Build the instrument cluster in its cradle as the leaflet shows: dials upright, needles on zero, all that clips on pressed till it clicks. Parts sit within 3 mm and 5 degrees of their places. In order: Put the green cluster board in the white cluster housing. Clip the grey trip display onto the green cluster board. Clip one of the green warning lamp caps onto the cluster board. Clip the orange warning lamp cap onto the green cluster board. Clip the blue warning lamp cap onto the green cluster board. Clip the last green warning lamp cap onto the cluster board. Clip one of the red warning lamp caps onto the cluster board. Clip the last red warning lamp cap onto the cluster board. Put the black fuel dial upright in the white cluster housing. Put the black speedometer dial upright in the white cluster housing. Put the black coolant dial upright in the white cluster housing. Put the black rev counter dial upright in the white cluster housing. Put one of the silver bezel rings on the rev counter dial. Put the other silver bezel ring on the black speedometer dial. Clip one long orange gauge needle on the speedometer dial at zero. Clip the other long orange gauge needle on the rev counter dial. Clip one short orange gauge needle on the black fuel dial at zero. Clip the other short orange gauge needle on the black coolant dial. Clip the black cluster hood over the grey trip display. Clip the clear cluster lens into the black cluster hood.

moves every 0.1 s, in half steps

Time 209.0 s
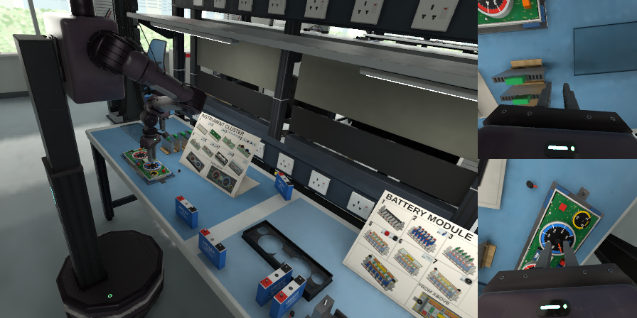C528 R403673552500600500474500403023e459579509 L397666631500600500447500585022e331562633

hold
hold
B500501500
B505502500
B515503501
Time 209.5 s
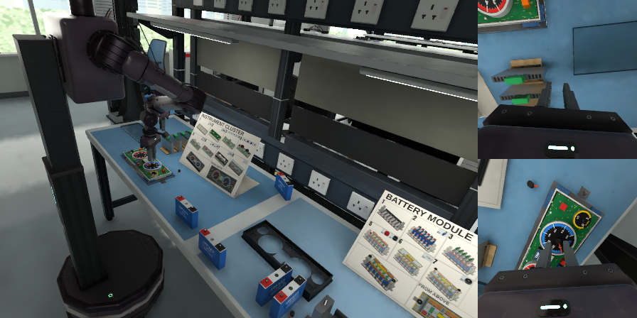C528 R404673553500600500474500403023e459579510 L397665632500600500447500585022e332562634

B525505501
R506500503 B533507501
B539509501
B543509502
B542509502
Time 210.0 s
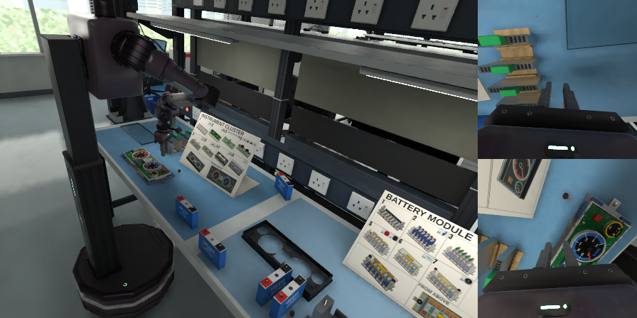C528 R417673570500600500475500403023e470579526 L410666649500600500447500585022e343562649

B539508502
B533507501
R497498494 B525506501
B515504501
hold
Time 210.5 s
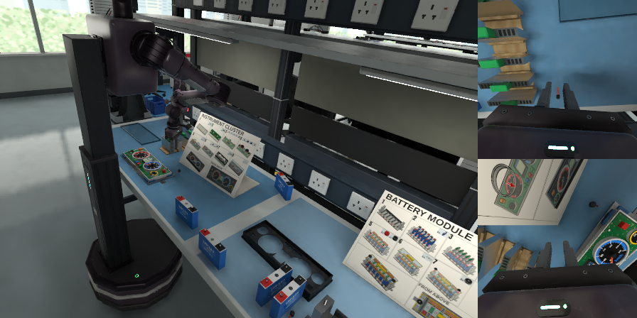C528 R425673582500600500475500403023e480579540 L418666661500600500447500584022e351562662

hold
hold
hold
hold
hold
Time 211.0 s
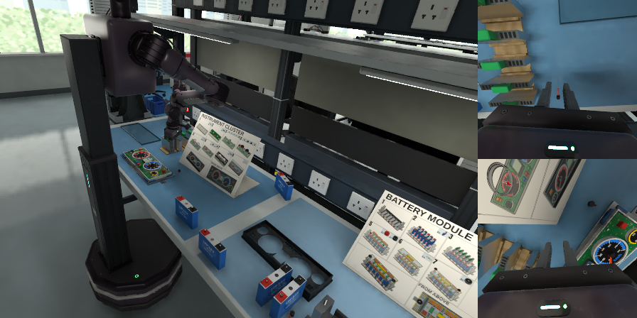C528 R424673582500600500475500403023e480579540 L417666660500600500446500584022e351562662

hold
hold
hold
hold
R520496478500510500500 L521516516
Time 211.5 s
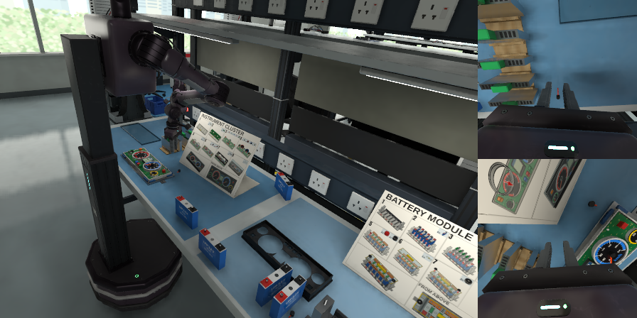C528 R425673581500600500474500403023e480579540 L418666661500600500446500584022e351562662

R543492458500518500500 L545534534
R558488445501524501500 L560542542
R564488437501528501500 L563542544
R564488434500530500500 L552536539
R563488433500530500500 L537526529
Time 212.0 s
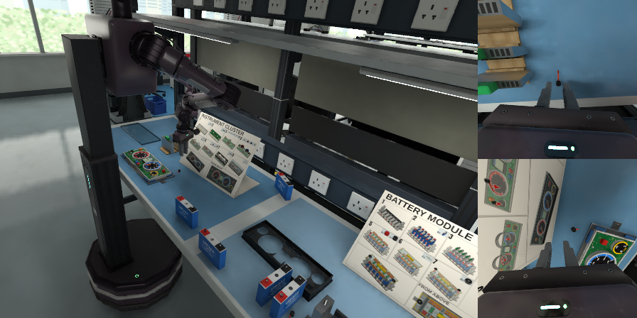C528 R442670565500600500451500413023e491575519 L433678673500600499446500584022e370569657

R563488433500528500500e528464411 L517514517
R563488435500528500500 L504502504
R560488438500528500500 L500498500
R557488441500526500500
R550490451500522500500
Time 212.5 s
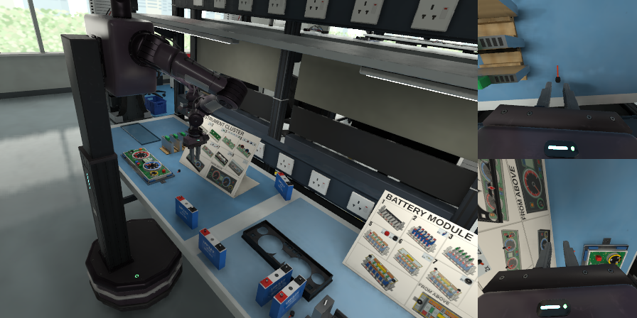C528 R458667548500600500430500429023e496565494 L435679674500600500447500584022e374570655

R537494464500516500500
R517496480500508500500
hold
hold
hold
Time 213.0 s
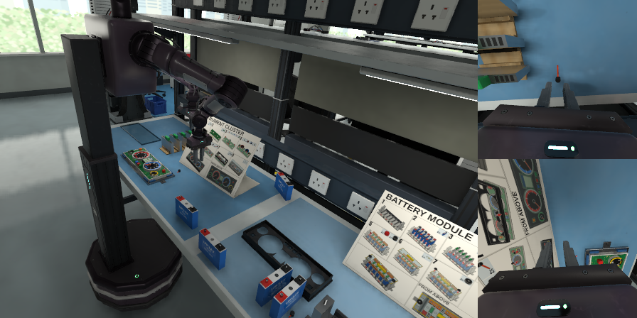C528 R462666545500600500426500433023e495562486 L435679674500600500446500584022e374570655

L497520500500510500500
L496540501500516500500
L496544499500510500500
L497536500
L497520500501502499500
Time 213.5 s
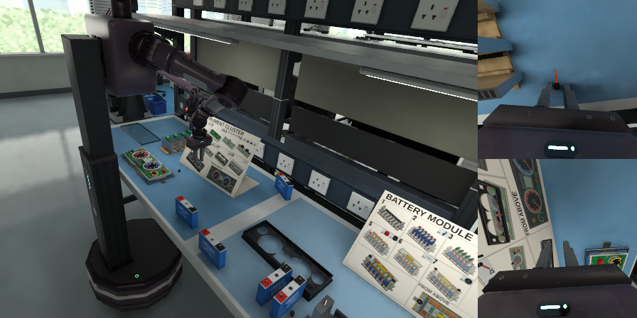C528 R462666545500600500426500433023e495562486 L434689675500600500453500588022e379574651

hold
hold
L499498499
L499498499
L497498497500500500477
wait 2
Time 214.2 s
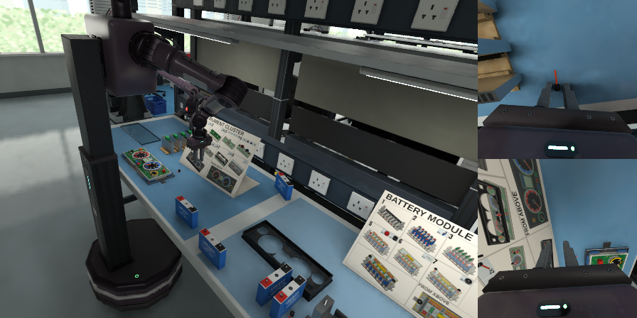C528 R462666545500600500426500433023e495562486 L434689675500600500454500589022e379575650

hold
hold
hold
L499498499
hold
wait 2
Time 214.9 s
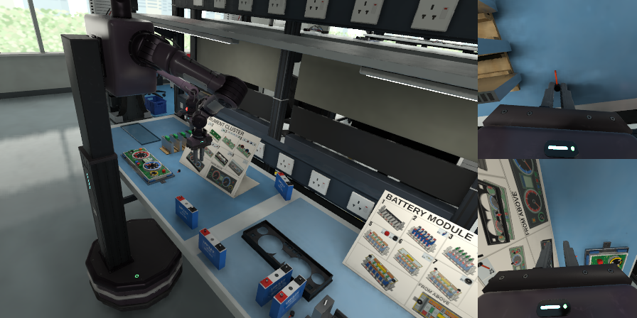C528 R462666545500600500426500433023e495562486 L434689675500600500454500589012e379575650

R520498475 L492468497500506500500
R543498449 L483436494500514500500e464458538
R553498434 L466416488500528500500
R556500431499500499500 L448412481499542501500
R549500441 L442412481499550501500
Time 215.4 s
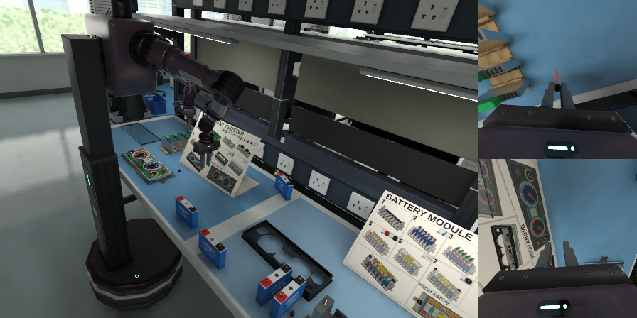C528 R473666532500600500426500433023e491554472 L428672672500600501473499596012e365564660

R536498456 L444414483499552501500
R520498478 L444416483499550501500
L446420485499548501500
L455434488499540501500
L465450490499530501500
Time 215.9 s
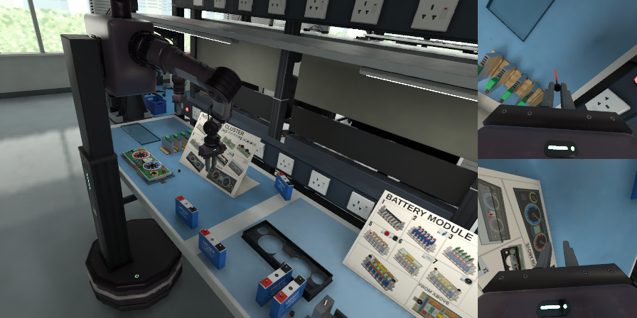C528 R478666526500600500426500433023e489551467 L414651668500600500518500598012e347551665

L482472493499516501500
L494490497
hold
hold
hold
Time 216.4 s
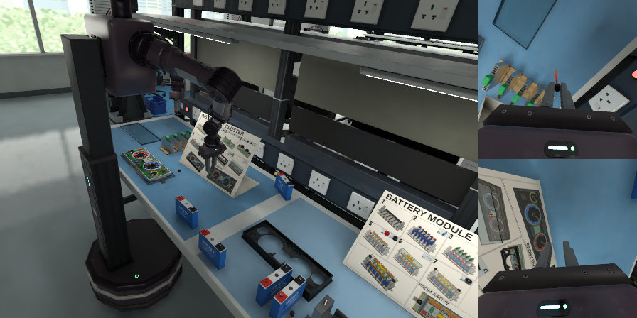C528 R478666526500600499426500433023e489552467 L412647667499600500524500597012e344549665

hold
hold
L497500500
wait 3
B499498500
B497493500
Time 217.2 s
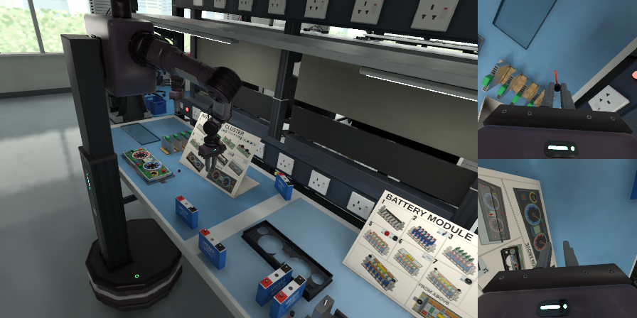C528 R478666526500600499426500433023e489552467 L411647667499600500524500597012e344549664

B494486500
B491479500
B487472500
B484465500
B482459500
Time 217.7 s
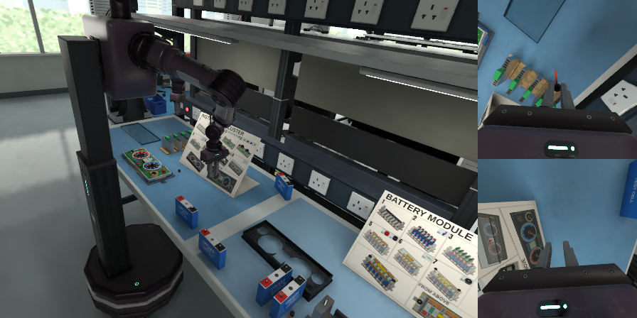C528 R483666513500600499426500433023e493551453 L416647654500600500524501597012e348549651

B480454500
B478450500
B476446500
B474442500
B473439500
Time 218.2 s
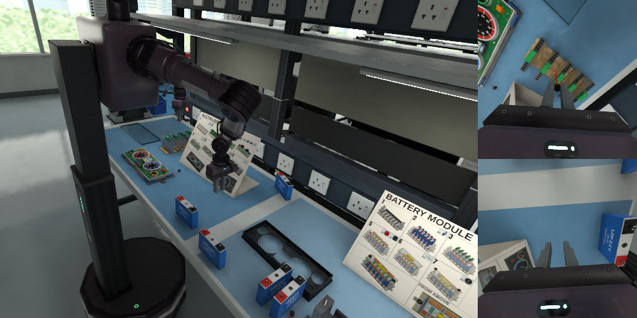C528 R492666483500600499426500433023e503552423 L425647624500600500524501597012e358549621

L499496496 B473438500
B472437500
B472437500
B473438500
B474440500
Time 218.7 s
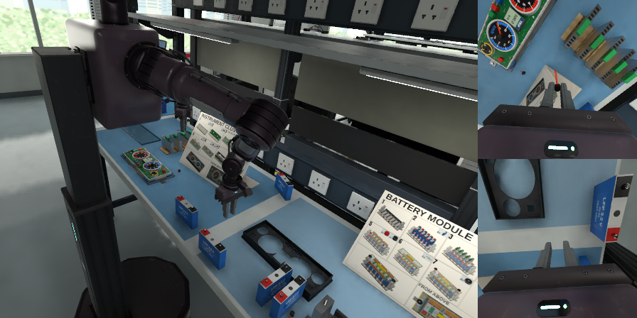C528 R504666446500600500426500433023e514552387 L437647588499600500524500597012e369549585

B474443500
B476446500
B478450500
B480455500
B482461500
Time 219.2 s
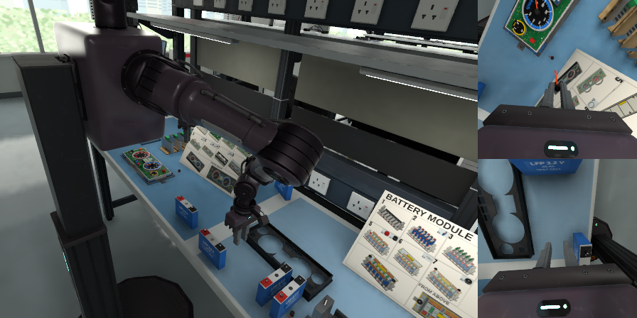C528 R514666416500600500426500433023e524552357 L447647557499600500524500597012e379549554

B485467501
B488473501
B492480500
B495487500
B497494500
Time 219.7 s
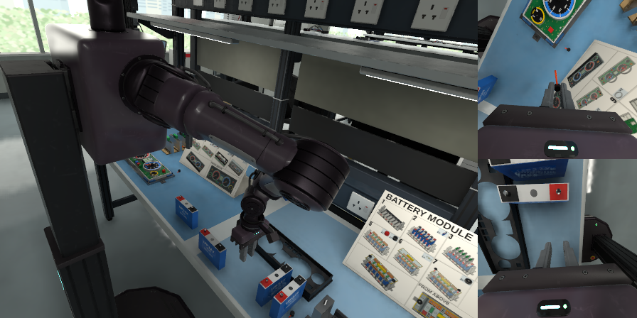C528 R518666402500600500426500433023e529552343 L451647543499600500524500597012e383549540

hold
hold
hold
hold
hold
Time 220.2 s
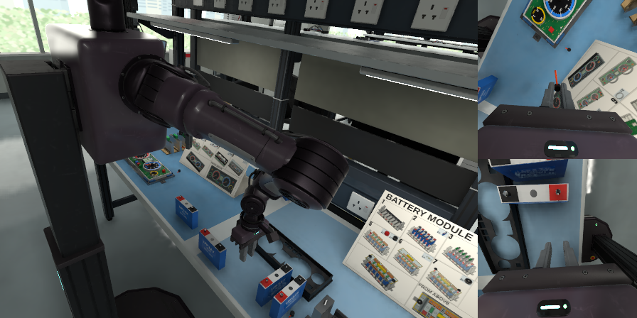C528 R518666402500600499426500433023e529552342 L451647543500600500524500597012e383549540

R517484483501500501500
R534470469504500504500
R550470457506500503500
R560478447506500503500
R566488444506500506500
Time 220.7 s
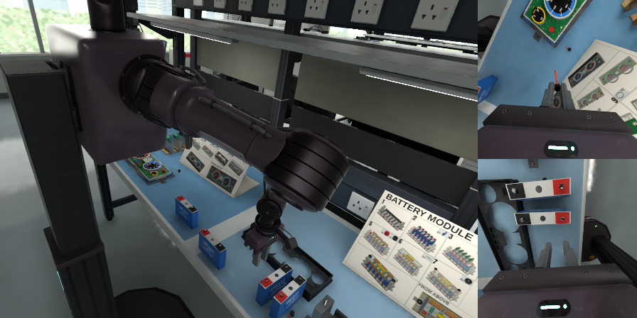C528 R527661395498600502426500433023e522544332 L451647543499600500524500597012e383549540

R566496444506500506500
R567502445506500503500
R566508444506502503500
R560518447504502504500
R553528454504500504500
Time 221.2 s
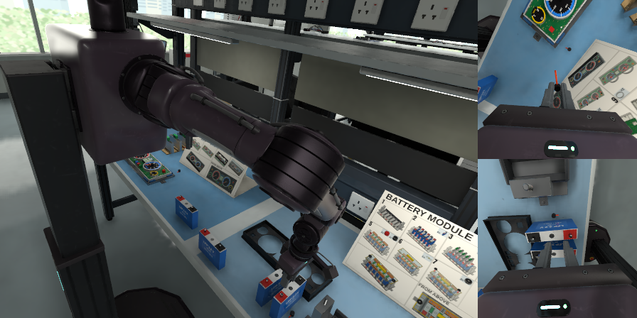C528 R547662378493599508426500433023e519542329 L451647543499600500524500597012e383549540

R540530466504500504500
R526528478
R510516487501500499500
R501504496501500499500
hold
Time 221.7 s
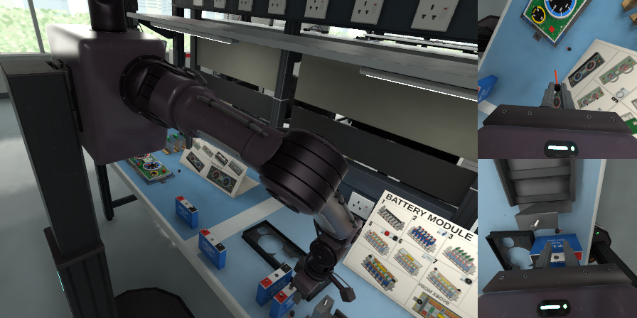C528 R554668372491599511426500433023e521544331 L451647543499600500524500597012e383549540

hold
hold
hold
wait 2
R496498501
hold
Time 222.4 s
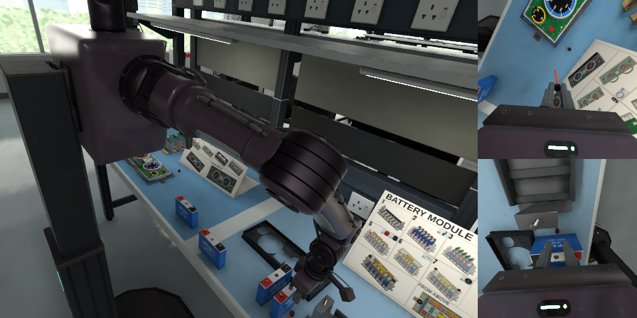C528 R554668372491599511426500433023e521544331 L451647543499600500524500597012e383549540

hold
hold
R497484500500502500500
R496470501500506500500
R496468501500508500500
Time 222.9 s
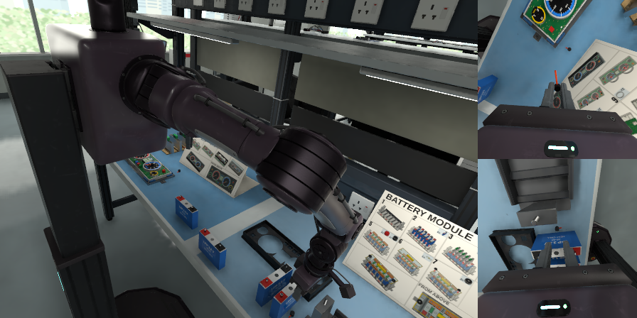C528 R553664373491599511424500435023e520543330 L451647543499600500524500597012e383549540

R496474501
R499484501500502500500
hold
R497498500
hold
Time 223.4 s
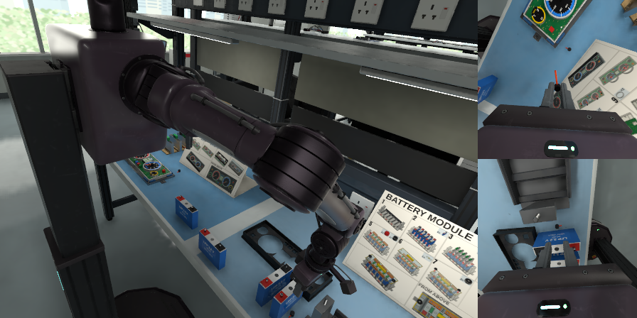C528 R553662373491599511423500437023e519541328 L451647543499600500524500597012e383549540

hold
R499524499
R499552499
R499564499
R500562500
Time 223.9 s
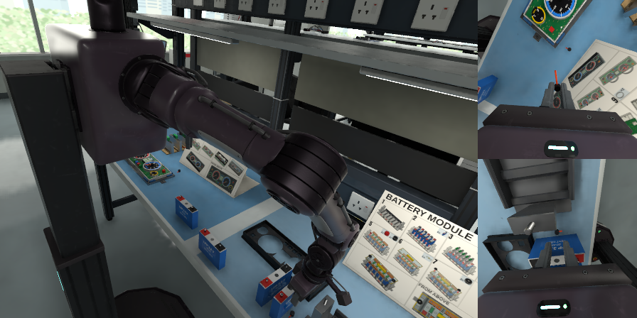C528 R553673373491599511423500437023e522546333 L451647543499600500524500597012e383549540

R497562500
R496562499e524532538
R499552499
R501540501
R496522499
